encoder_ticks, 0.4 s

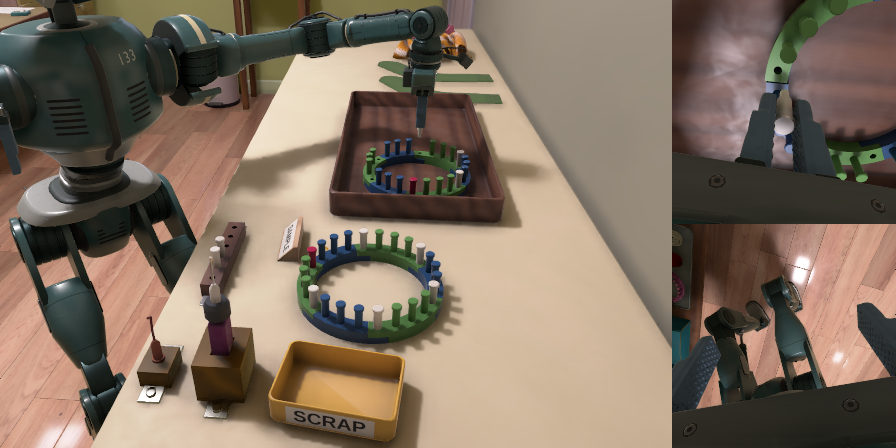R joints 120 66 -81 127 -57 110 -96, 294 -252 227, 0 0 -100, -28 -96 0, 110. L joints 86 89 -72 80 88 -103 30, 364 600 109, 0 -1 -100, 62 -79 1, 14. Torso joints 330. Base. Camera 1136 -317 554, -65 56 -52, 65 76 0
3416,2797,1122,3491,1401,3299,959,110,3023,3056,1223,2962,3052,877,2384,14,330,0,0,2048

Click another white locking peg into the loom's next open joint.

3416,2796,1121,3491,1400,3299,959,110,2977,3068,1193,2958,3062,954,2381,0,330,0,0,2048
